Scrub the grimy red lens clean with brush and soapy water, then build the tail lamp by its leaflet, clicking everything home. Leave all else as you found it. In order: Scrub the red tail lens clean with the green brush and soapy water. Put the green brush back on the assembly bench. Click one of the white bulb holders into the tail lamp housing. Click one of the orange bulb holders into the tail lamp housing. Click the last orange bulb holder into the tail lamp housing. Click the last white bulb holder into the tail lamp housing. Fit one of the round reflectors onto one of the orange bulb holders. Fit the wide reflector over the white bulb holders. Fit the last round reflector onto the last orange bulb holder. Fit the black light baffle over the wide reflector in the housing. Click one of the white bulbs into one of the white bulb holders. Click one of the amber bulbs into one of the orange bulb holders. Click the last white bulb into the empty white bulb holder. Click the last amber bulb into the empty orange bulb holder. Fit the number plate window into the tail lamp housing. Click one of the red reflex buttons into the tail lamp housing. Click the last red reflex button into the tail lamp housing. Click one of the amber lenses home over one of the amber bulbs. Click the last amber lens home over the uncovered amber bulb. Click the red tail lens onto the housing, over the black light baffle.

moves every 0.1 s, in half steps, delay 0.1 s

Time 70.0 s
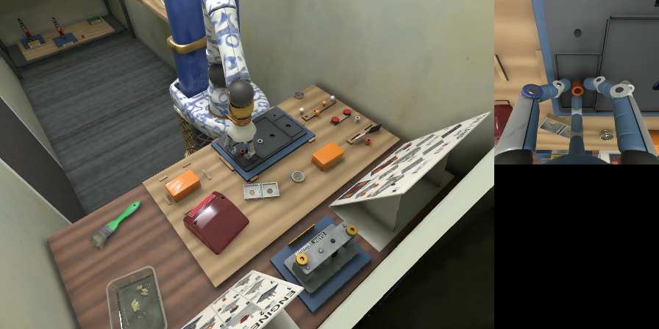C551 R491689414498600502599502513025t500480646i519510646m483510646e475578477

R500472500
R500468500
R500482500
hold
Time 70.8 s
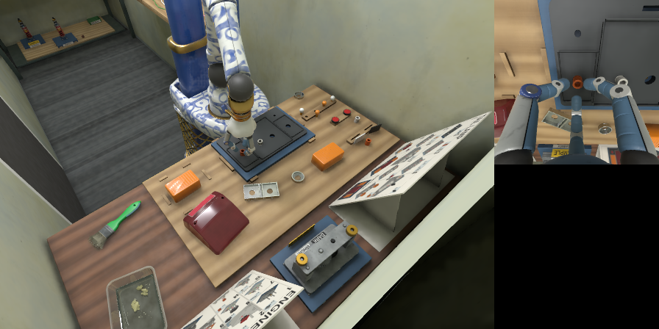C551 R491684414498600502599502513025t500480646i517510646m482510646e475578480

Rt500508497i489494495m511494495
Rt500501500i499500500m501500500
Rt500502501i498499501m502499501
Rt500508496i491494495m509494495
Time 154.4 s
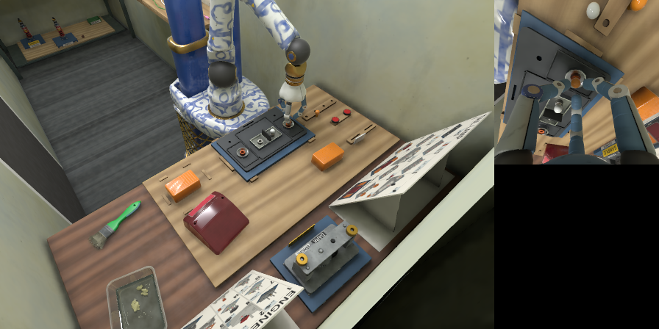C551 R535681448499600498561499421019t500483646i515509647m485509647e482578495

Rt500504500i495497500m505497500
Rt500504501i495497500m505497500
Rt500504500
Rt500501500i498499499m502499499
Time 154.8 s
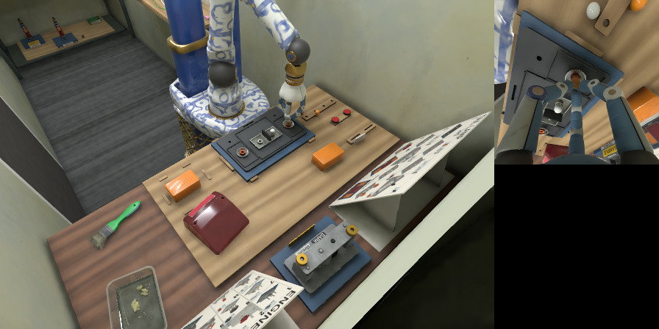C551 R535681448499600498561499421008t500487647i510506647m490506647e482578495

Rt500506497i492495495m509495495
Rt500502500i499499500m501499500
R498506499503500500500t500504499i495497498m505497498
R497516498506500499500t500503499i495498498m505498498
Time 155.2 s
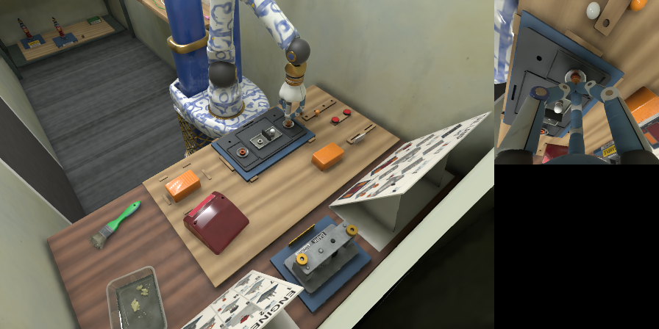C551 R535681448499600498561499421002t500490646i507504646m493504646e482578495

R497524498506500499500t500500501i501501501m499501501
R497524500t500500501
R496532502i502503502m499501500
R494538501i503503503m500501500
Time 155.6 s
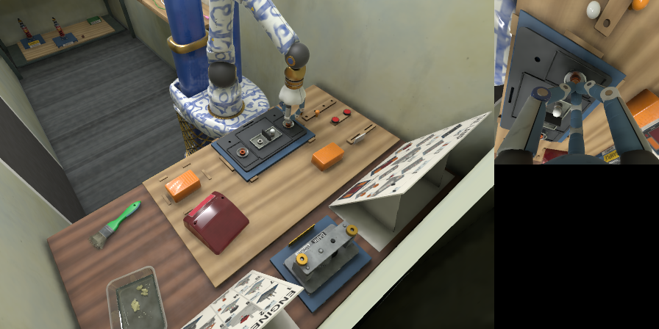C551 R535683448500600501561501421001t500491647i506503644m491504647e481577491

R494542501i503503505
Rt500501500i505504504m502499499
R502502497500500500500t500505498i500500501m508496496
Ri499499501
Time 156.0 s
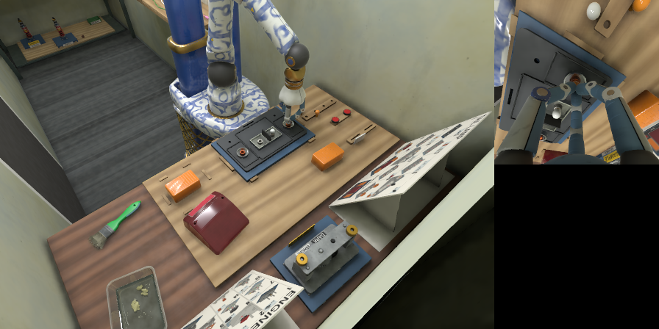C551 R535683448500600501561501421004t500492646i508505645m491506646e481578491

Ri496497498
hold
hold
R500502500
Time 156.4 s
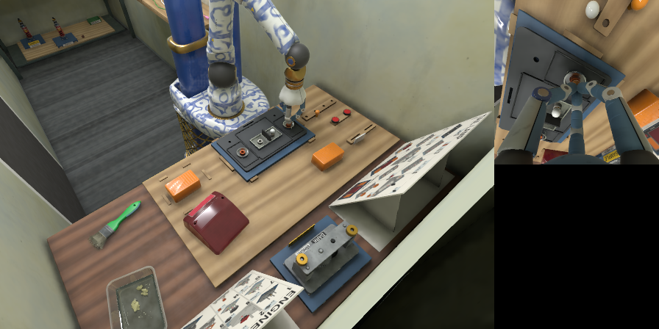C551 R535683448500600501561501421001t500492646i508505645m492505646e481578491

hold
R500500500
hold
hold
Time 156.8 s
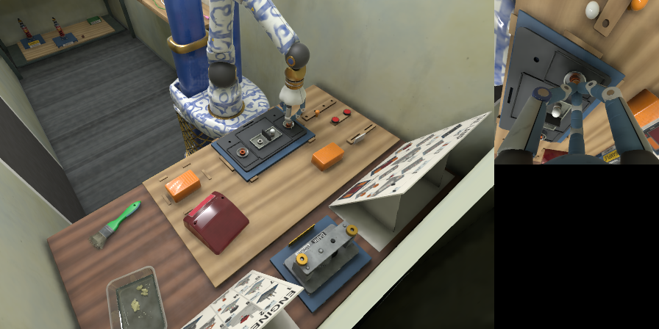C551 R535683448500600501561501421000t500493645i507504645m493504646e481577491

hold
R500486500t500502499i498499499m504497498
R502470504t500496500i503502500m498500499
R515472523t500488501i510506502m490505501
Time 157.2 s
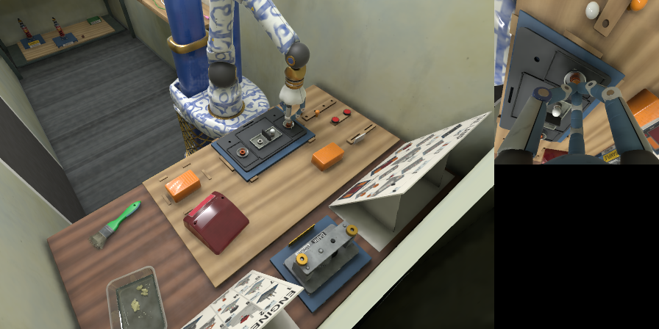C551 R535680448500600501561501421001t500492645i508505645m493504646e481578495

R530484544t500485501i512507502m487507501
R543494563t500488501i510506502
R549500575502500501500m493504501
R550514574502500501500
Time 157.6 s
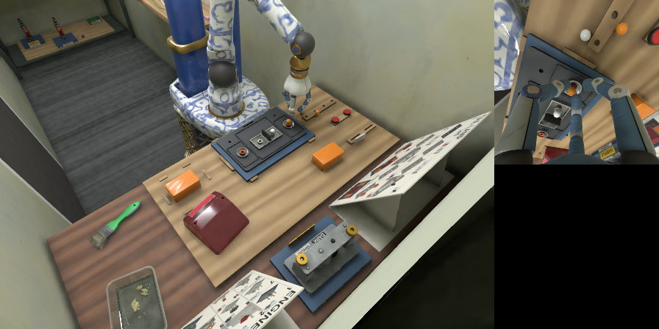C551 R543678460499600501561501421029t500477647i519511647m481511646e482578498

R543528563
R528536543500500500500
R515536521e504502412
R507524507
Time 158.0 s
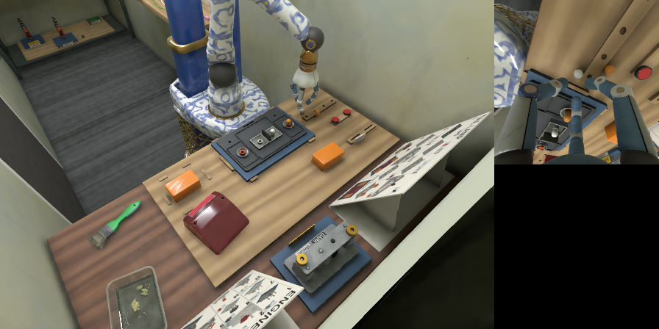C551 R549683470498600500561501421031t500477647i520512647m480511647e483578483

hold
hold
hold
R501514498
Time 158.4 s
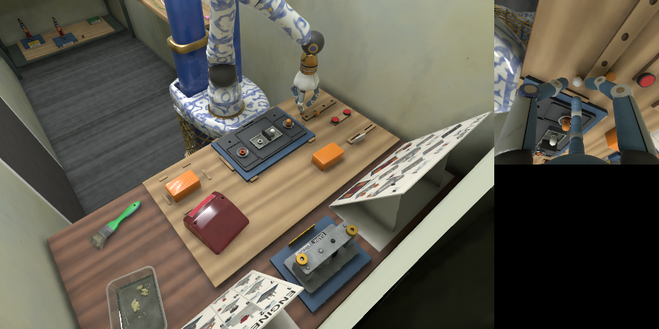C551 R549685470499600500561501421031t500477647i520512647m480511647e483578480

R501530498
R500534497501500498500
R500526500
R500514500
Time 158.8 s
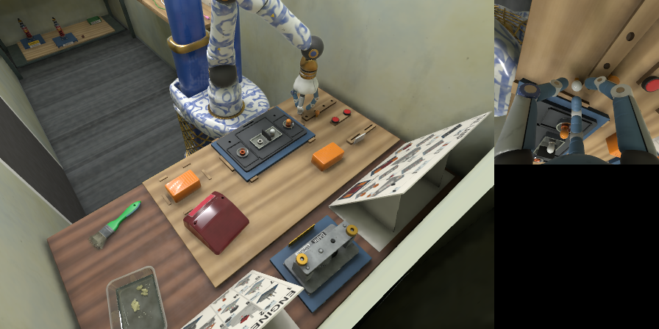C551 R549691470499600501561501421031t500477647i520512647m480511647e485580473

hold
hold
hold
Rt500505500i495497500m505498500
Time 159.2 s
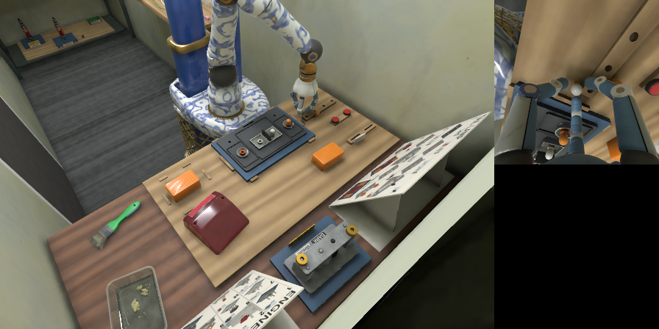C551 R550692470499600501561501421031t500477647i520512647m480511647e486580472

hold
Rt500505500i495497500m505497500
Rt500505500i495497500m505497500
Rt500505500i495497500m505497500
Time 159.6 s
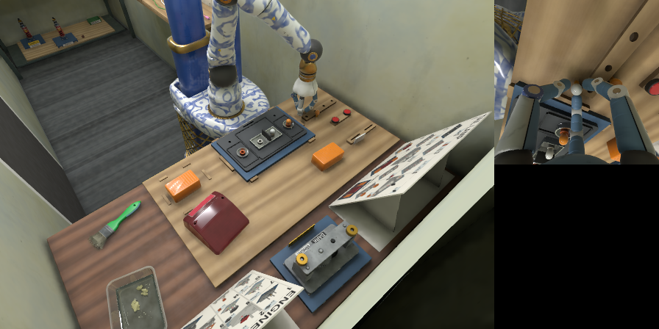C551 R550692470499600501561501421019t500483647i515509647m485509647e486580472

Rt500505500i495497500m505497500
Rt500501500i498499499m502499499
Rt500504497i494496496m506497496
Rt500507496i490494494m510494494
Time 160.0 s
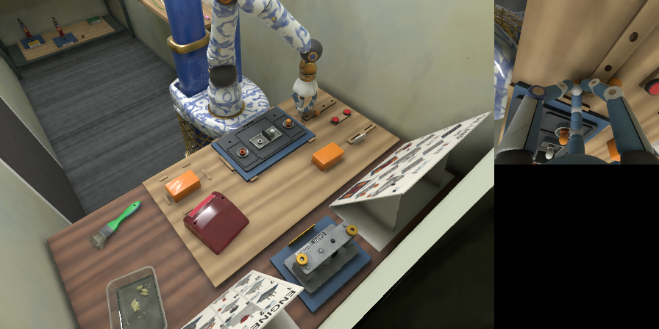C551 R550692470499600501561501421014t500485647i513508647m487508647e485580472

Rt500509495i488493493m512493493
R498488499m511494494
R497464498
R488442489500504500500
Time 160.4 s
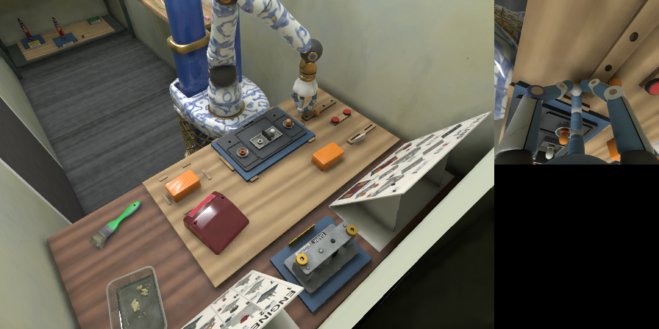C551 R549690470499600501561501421013t500485646i512507647m488507646e484579476

R473430476500508503500e490490651
R461432462502514501500e500502650
R447442447501518498500
R434458435500522500500
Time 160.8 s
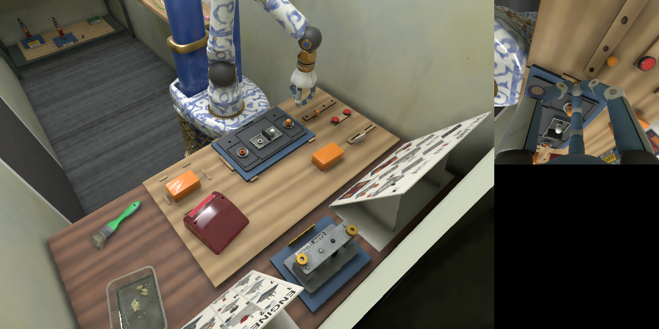C551 R542675462500600501553501415013t500486646i512507647m488507646e482578504

R428474428499526502500
R425486426499528502500
R422494424499526502500
R422498424499526502500
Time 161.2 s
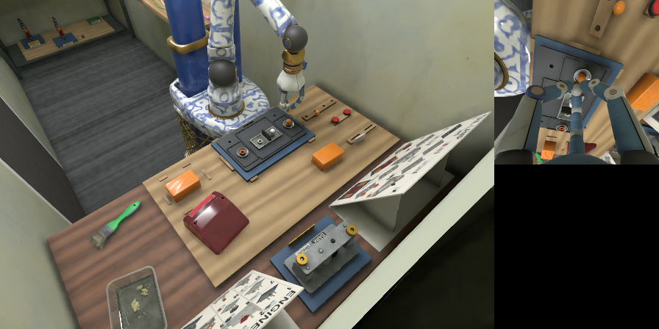C551 R529672449501600501539501408013t500486646i512507647m488507646e482579507

R422500424499526502500
R425508426500526503500
R430520430499524502500
R442532443499520502500
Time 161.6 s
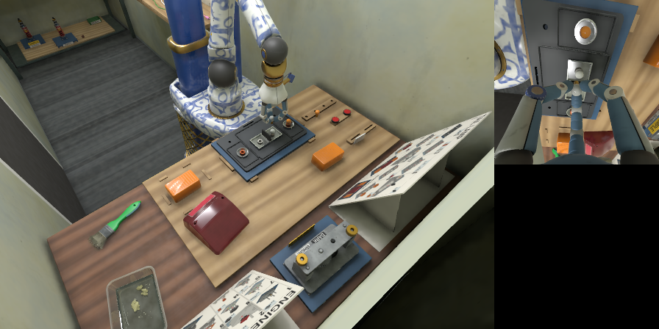C551 R514672433501600502522502402013t500486646i512507647m488507646e481577498

R465542467499512502500
R483538485499506502500
R495520496
hold
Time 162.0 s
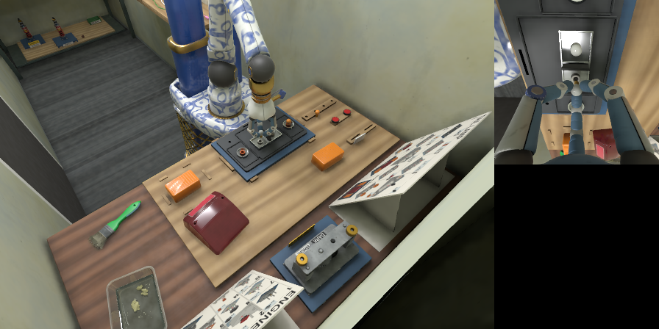C551 R507680427501600502514501401013t500486646i512507647m488507646e479577491

hold
hold
R500510500500500503500
R502518501502500504500
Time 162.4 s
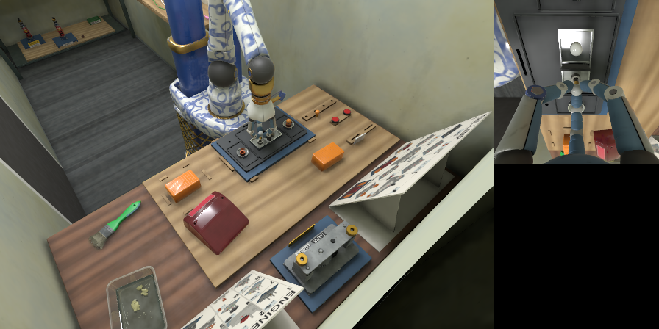C551 R507680427500600501514501401013t500486646i512507647m488507646e479577491

R501518498
R497514498
R497516498
R500516500
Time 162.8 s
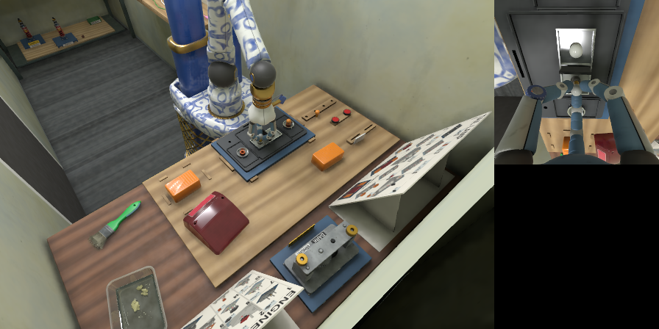C551 R507684427499600502514502401013t500486646i512507647m488507646e479577487

R502510501
hold
R500500500
hold
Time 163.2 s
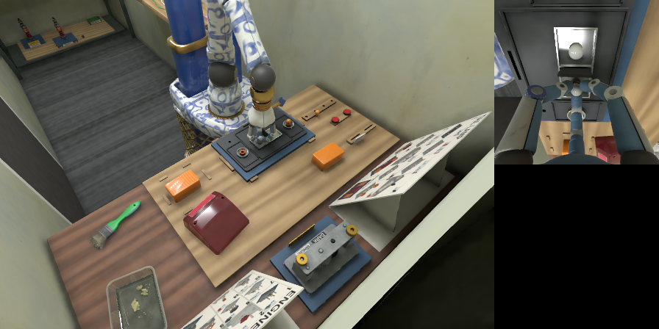C551 R507686427499600502514502401013t500486646i512507647m488507646e478577486

Rt500506498i491495496m508495496
Rt500502499i497498499m503498499
Rt500499500i501500500m499500500
Rt500499500i501501500m499501500
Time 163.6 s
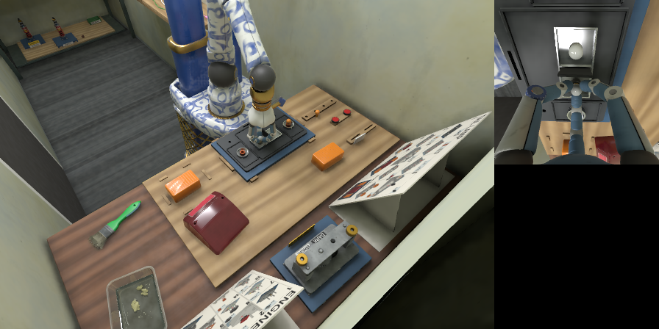C551 R507686427499600502514502401014t500485646i513507647m487507647e478577486

Rt500498500i502501500m499501500
Rt500498499i502501499m498501499
Rt500495500i505503500m496503500
Rt500497500
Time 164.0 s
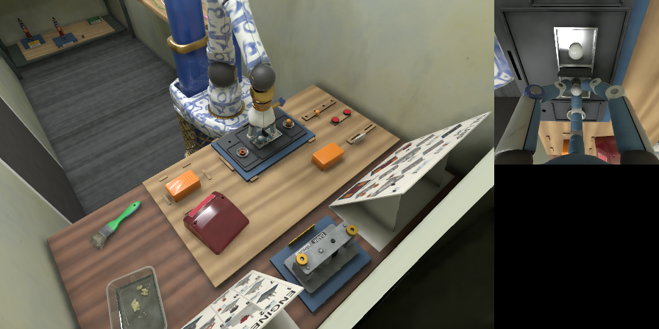C551 R507686427499600502514502401020t500481646i515509647m485509646e478577486

Rt500497500i503502500m497502500
Rt500499500
R500496500m499500500
R500480500
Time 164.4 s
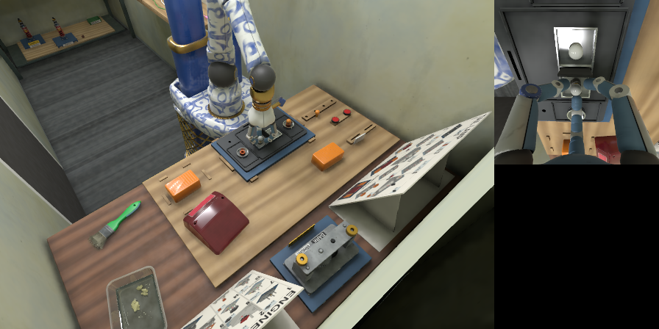C551 R507686427499600502514502401026t500479646i518511647m482511646e478577486

R500464500
R499472502
hold
hold
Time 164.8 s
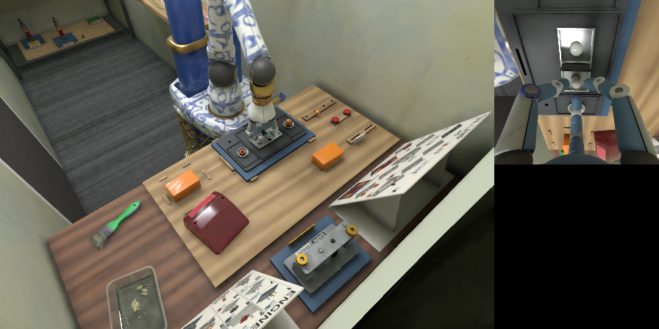C551 R507681427499600502514502401027t500479646i518511647m482511647e479577490

hold
Rt500504500i496497500m504498500
hold
Rt500504500i496497500m504497500
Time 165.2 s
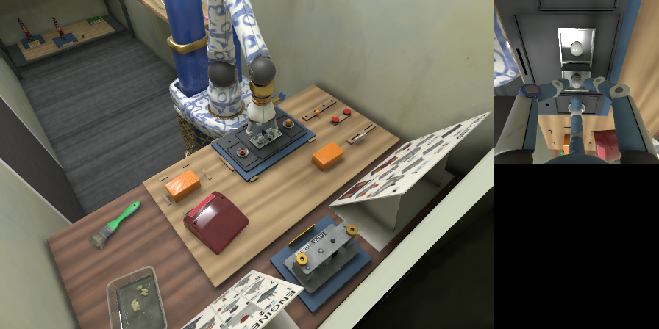C551 R507681427499600502514502401023t500481646i517510647m483510647e479577490

Rt500504500i495497500m505497500
Rt500504500i495498500
Rt500504500i495498500m505497500
Rt500504501i496498500m504498500
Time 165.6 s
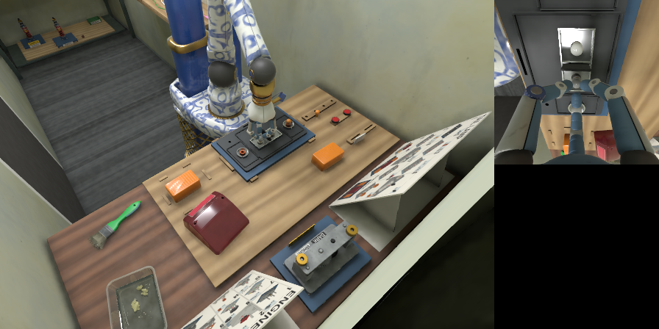C551 R507681427499600502514502401011t500486646i511506647m489506647e479577490

Rt500504501
Rt500506497i491495495m509495495
Rt500502500i499499500m501499500
R500506500
